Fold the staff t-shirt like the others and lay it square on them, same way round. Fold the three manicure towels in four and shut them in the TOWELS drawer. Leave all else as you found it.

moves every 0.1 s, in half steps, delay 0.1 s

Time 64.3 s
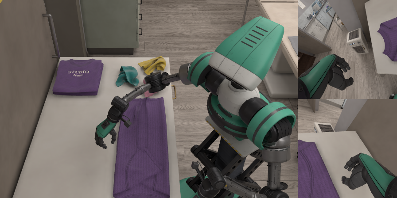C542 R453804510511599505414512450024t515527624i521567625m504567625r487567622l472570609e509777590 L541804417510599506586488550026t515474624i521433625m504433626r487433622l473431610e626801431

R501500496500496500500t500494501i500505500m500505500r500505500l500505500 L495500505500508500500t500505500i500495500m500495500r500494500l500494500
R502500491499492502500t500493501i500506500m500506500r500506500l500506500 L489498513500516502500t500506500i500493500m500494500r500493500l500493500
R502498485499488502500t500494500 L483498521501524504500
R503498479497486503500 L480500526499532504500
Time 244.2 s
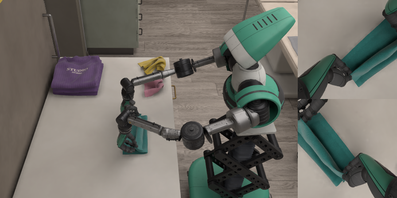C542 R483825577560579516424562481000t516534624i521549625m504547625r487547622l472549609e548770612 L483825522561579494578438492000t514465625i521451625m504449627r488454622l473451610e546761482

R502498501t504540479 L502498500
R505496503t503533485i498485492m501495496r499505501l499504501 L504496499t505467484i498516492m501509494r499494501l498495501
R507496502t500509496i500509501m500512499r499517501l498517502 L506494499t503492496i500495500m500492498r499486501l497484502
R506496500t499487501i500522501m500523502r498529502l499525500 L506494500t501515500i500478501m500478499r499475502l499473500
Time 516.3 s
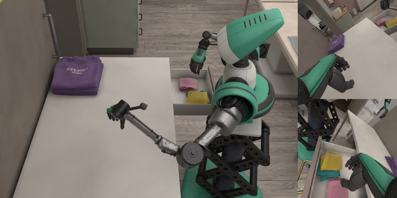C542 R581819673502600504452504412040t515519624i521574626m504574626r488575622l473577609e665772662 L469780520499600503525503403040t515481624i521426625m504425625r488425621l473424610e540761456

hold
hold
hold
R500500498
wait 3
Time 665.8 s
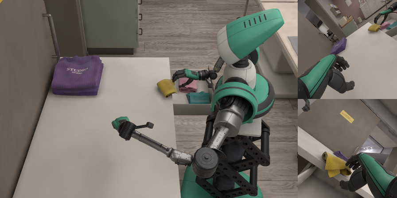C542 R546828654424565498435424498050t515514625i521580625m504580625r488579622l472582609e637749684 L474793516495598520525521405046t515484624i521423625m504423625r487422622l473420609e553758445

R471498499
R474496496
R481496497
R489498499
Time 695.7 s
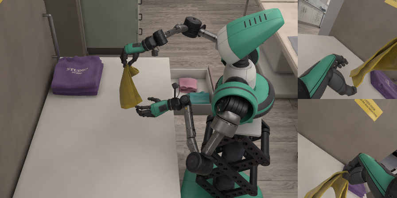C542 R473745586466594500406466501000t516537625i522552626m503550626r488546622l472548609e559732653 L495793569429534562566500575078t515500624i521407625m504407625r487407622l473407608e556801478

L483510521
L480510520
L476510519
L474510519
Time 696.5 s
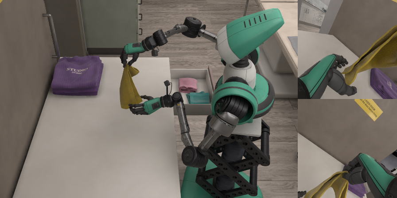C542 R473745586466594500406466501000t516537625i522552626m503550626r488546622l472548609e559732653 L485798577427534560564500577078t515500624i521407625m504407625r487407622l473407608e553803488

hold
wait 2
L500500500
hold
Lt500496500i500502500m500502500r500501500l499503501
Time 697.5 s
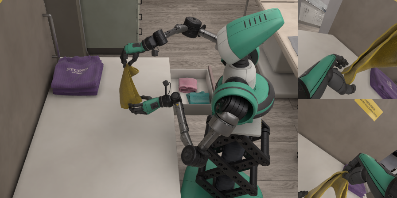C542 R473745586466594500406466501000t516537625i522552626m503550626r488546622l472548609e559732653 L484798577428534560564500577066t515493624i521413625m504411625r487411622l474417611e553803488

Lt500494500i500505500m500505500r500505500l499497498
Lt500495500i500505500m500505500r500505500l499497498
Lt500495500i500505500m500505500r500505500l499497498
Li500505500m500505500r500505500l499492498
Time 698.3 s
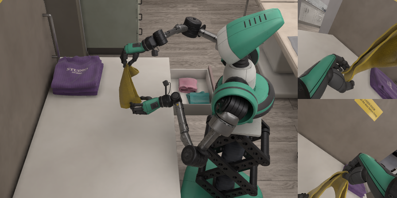C542 R473745586466594500406466501000t516537625i522552626m503550626r488546622l472548609e559732653 L484798578428534560564500577042t515482624i521426625m504424625r487423622l472410609e553803488

Lt500497500i500504500m500505500r500505500
Lt500497500i501505500m500505500r500505500
Li501504500m500505500r500505500
Lt500497500i500504500m500505500r500505500
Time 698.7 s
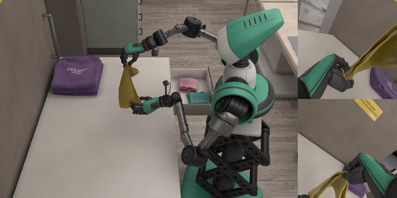C542 R473745586466594500406466501000t516537625i522552626m503550626r488546622l472548609e559732653 L484798577428534560564500577033t515479624i521432625m504430625r488430622l472410609e553803488

Li500504500m500505500r500505500
Lt500497500i500505500m500505500r500505500
Lt500497500i500505500m500505500r500505500
Lt500497500i500505500m500505500r500505500
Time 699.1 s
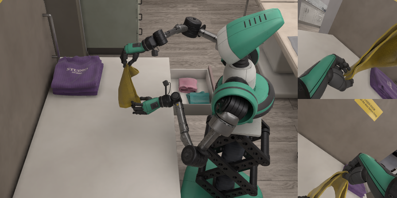C542 R473745586466594500406466501000t516537625i522552626m503550626r488546622l472548609e559732653 L484798577428534560564500577024t515476624i521437625m504437625r488436622l472410609e553803488

Lt500497500i500505500m500505500r500505500
Lt500497500i500505500m500505500r500505500
Lt500497500i500505500m500505500r500505500
Lt500497500i500505500m500505500r500506500
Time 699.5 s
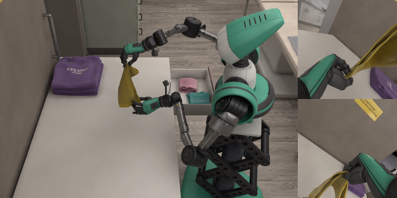C542 R473745586466594500406466501000t516537625i522552626m503550626r488546622l472548609e559732653 L484798577428534560564500577015t515472624i521443625m504443625r488442622l472410609e553803488

Lt500496500i500505500m500505500r500506500
Li500506500m500505500r500506500
Lt500496500i500506499m500505500r500506500
Lt500496500i500506498m500506499
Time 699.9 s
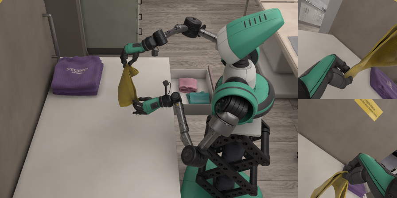C542 R473745586466594500406466501000t516537625i522552626m503550626r488546622l472548609e559732653 L484798577428534560564500577006t515469624i521448626m504448626r488449622l472410609e553803488

Lt500495500m500505499
Lt500498500i499502500m500502499
Lt501485495i498508497m500505497
Lt503469487i497517492m501510494l500501500
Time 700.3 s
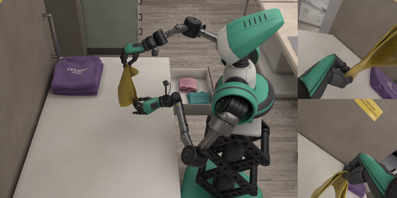C542 R473745586466594500406466501000t516537625i522552626m503550626r488546622l472548609e559732653 L484798578428534560564500577005t515470625i521450626m504451626r488453622l472410609e553803488

Lt506457478i497523488m501514493l500502501
Ll500502501
Lm500514492l500502501
Lt505459478i496522488m500514492l501501500
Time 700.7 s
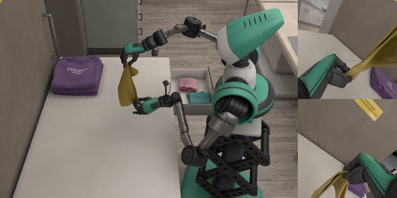C542 R473745586466594500406466501000t516537625i522552626m503550626r488546622l472548609e559732653 L484798577428534560564500577000t515466624i522453625m505451626r488453622l472411609e553803488

hold
hold
Lt506459478
Ll500497499
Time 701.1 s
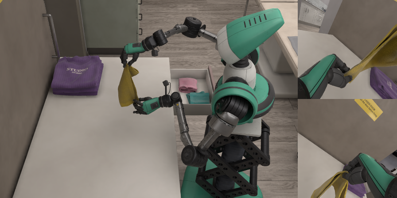C542 R473745586466594500406466501000t516537625i522552626m503550626r488546622l472548609e559732653 L484798577428534560564500577000t515466624i521452625m504451626r488453622l473415610e553803488

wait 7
R501502504 L497498495496504499500e491492488
R500504508498498500500 L493498487490508501500e488486476
R501510512496498499500 L489498480484512502500e489480466
R502512516494498500500 L483496475480514503500e490474459
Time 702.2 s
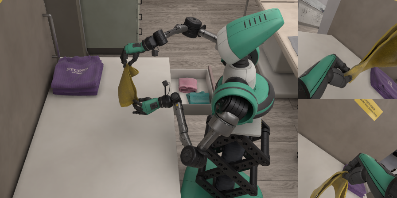C542 R473746587466594500406466501000t516537625i522552626m503550626r488546622l472548609e559732654 L484798576429536561566502575000t515466624i522452625m504451626r488453622l473414610e551802486

R503514518492498502500 L481494474478516502500t506459478
R503518520494498501500 L483494475478516502500
R503518520494498500500 L483496475478516502500
R501518518494498500500 L481494476480516501500
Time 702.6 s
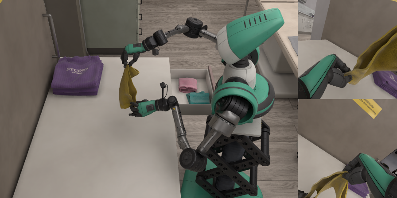C542 R473749591465593495406465501000t516537625i522552626m503550626r488546622l472548609e562736659 L480798571435545562574515566000t515466624i522452625m504451626r488453622l473414610e549796477

R500520516492498500500 L482494478480516501500t506459478
R503520518492498500500 L482494480478516504500
R503520518494498501500 L483494482478518504500
R502520516494498501500 L485494483478518502500
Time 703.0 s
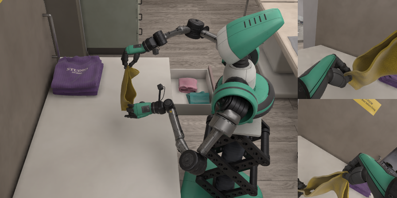C542 R474753594465593489406465502000t516538625i522552626m503550626r488546622l472548609e565740663 L477798567442553562580525554000t515465624i522452625m504451627r488453622l472414610e548790469

R502524516494498500500 L486494485478516502500
R502522516494498500500 L484494486478516502500e490464476
R502524516494498500500 L484496487478516502500e490464478
R500524516492498502500 L487494489478516504500e491468482
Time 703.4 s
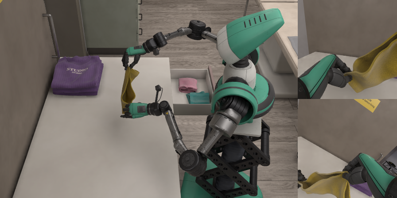C542 R474758598465592484406465502000t516538625i522552626m503550626r488546622l472548609e569743666 L474797563449563559586534538000t515466624i522452625m504451627r488453622l472414610e546783463

R500526516492498502500 L488494493480516503500
R502526516494498500500 L486494493480516501500
R502526514494498500500 L486494495478516502500
R502528514494498501500 L488494495478518502500
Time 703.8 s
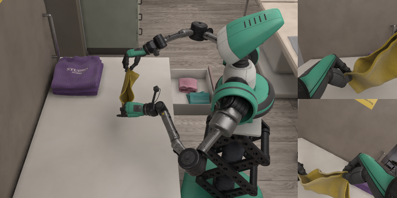C542 R474764601464591479407464503000t516538625i522552626m503549626r488546622l472548609e572747669 L471797561454571554589541522000t515466624i522452625m504451627r488453622l472414610e544777460

R502530514494498501500e518514512 L489492497478518502500
R502530514492498500500e518510512 L486492495478516502500
R502532514492498500500 L487494497478516502500
R500532515494498500500 L487494499478516502500
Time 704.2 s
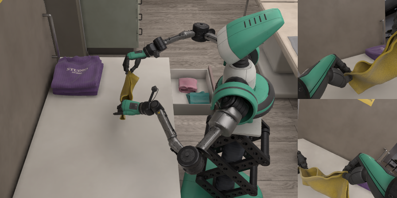C542 R474770603464590474407464504000t516538625i522552626m503549626r488546622l472548609e576750672 L468796560460579547590544503000t515466624i522452625m504451627r488453622l472414610e542772459

R500534515494498501500 L487492499478516504500
R502534514494498501500 L487492499480516503500
R503536512492498500500 L487492499480516501500
R501536512492498500500 L485492500478516502500
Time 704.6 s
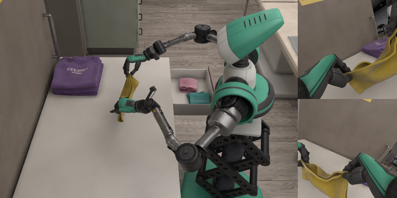C542 R474777606464588469407463504000t516538625i522552626m503549626r488546622l472548609e579754674 L466795560463585538588545485000t515466624i522452625m504451627r488453622l472413610e540768459

R501538512494498501500 L488492503478518502500
R501540512494498501500 L486492503478518502500
R501540512494498501500 L487492505478516504500
R501540512494498500500 L489494505480516503500
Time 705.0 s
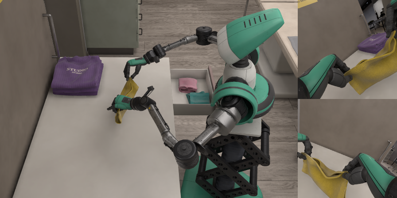C542 R474785609464586464407463505000t516538625i522552626m503549626r488546622l472548609e582758675 L463794560466590528585542467000t516466624i522452625m504451627r488453622l472413610e537764461

R501532510494498500500 L493494504484514500500
R500522506e507506502 L495494503488510501500
R500512502498500500500e502500501 L496496501
L498498500498502500500
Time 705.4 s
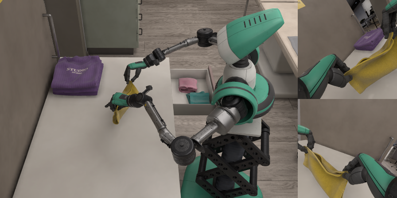C542 R474792611464585460407463505000t516538625i522552626m503549626r488546622l472548609e584761675 L461793560468592520580538454000t516465624i522452625m504451626r488453622l472413610e534762463

L500498500
hold
hold
hold
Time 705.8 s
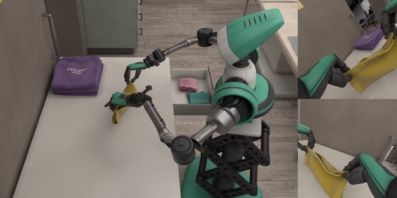C542 R474793610464584460407463505000t516538625i522552626m503549626r488546622l472548609e584761675 L460793560468593519580538453000t516465624i522452625m504451626r488453622l472413610e534762463

hold
hold
hold
hold
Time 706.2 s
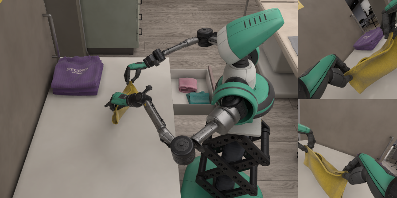C542 R474793610464584460407463505000t516538625i522552626m503549626r488546622l472548609e584761675 L460793560467593519580538453000t516465624i522452625m504451626r488453622l472413610e534762463

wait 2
R500508502 L501508498
R500518502502500501500 L501518498
R500528502503502503500 L500530498500500502500
R500534502503502503500 L499538496e504508499
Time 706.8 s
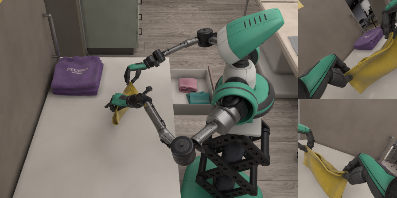C542 R474795611464584461407463505000t516538625i522552626m503549626r488546622l472548609e585762675 L461795560467593519580538453000t516465624i522452625m504451626r488453622l472413610e535762463

R502538501505502503500 L499542496500500502500e506510499
R502538500505502503500 L501540496501500504500e506514499
R504538499505502505500 L503540497501500506500
R508538500506502507500 L505540497501500506500
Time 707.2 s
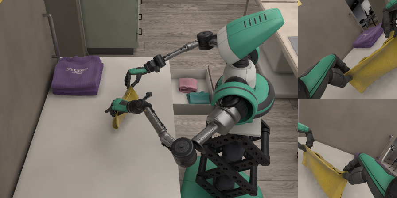C542 R474802611461585464408460506000t516538625i522552626m503549626r488546622l472548609e586766674 L460803560466592520579540453000t516465624i522452625m504451626r488453622l472413610e536765462

R514534497506502509500 L512536497504500507500
R521534495506504509500 L521536495504500507500
R525532492506504509500 L525534492504500507500
R527530493506502509500 L527530491504500509500
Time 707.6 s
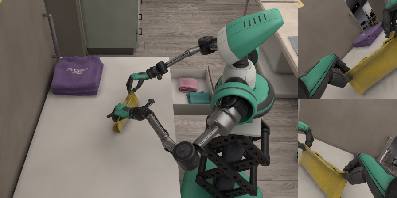C542 R477810611456584469411455505000t516538625i522552626m503549626r488546622l472548609e589774673 L463811559461589522577545455000t516465624i522452625m504451626r488453622l472413610e539770461

R529528491504502509500e528526495 L529528491504500509500
R531526492504504509500 L531528492504500507500
R535522491504502509500 L533524492504500507500
R537524491504502507500 L534526489504500507500
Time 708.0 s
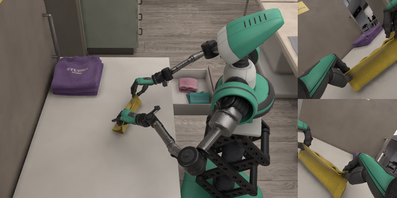C542 R482816609450582473414449505000t516538625i522552626m503550626r488546622l472548609e595780671 L468817557456586525574551456000t516465624i522452625m504451626r488453622l472413610e544773458

R534522489504502507500 L534524489
R534520489505502505500 L534522489501500504500
R534520489505502505500 L535520491501500506500
R535518491503504505500 L535520491
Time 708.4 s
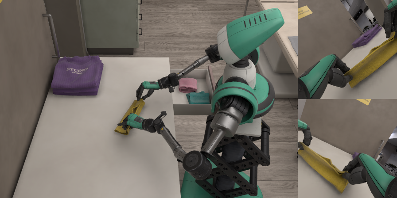C542 R490821607445580476417445505000t516538625i522552626m503550626r488546622l472548609e602786670 L476822555453584527572555458000t516465624i522452625m504451626r488453622l472413610e550776455

R535520491503504503500e524512498 L535520491503502503500e517500487
R534518489503502503500 L534520489503502503500
R529514491503502503500 L529516491501500504500
R521508495 L521510495
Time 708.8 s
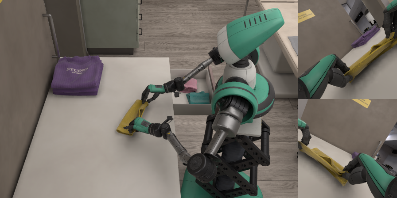C542 R497825605442579480419442505000t517538625i522552626m503550627r488546622l472548609e607789669 L483826553450582529570558459000t516465624i522452625m504451626r488453622l472413610e554777452

R512504499502500501500 L512504497
hold
hold
hold
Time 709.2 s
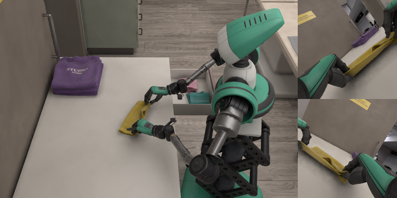C542 R500826604441579481419441505000t517538625i522552626m503550627r488546622l472548609e610790669 L486828553449581529570558459000t516465624i522452625m504451626r488453622l472413610e556777452

R502500500500502500500 L502500500
R506500499
R512500497502504500500 L506500499502498500500
R514500497504506499500 L508500498
R515500496504506499500 L508500500500498502500
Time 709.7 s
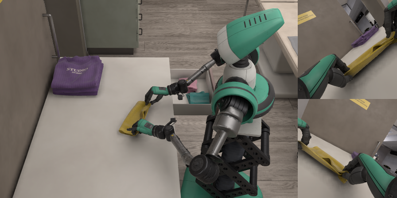C542 R501826604441579482419441506000t517538625i522552626m503550627r488546622l472548609e610790669 L486828552449581529570558460000t516465624i522452625m504451626r488453622l472413610e556777451

R515500496502504500500 L508500500500498502500
R515500496502504500500 L508500500500498500500
R515502496502506500500 L508500498500498500500
R515502494502506500500 L508500498500498500500
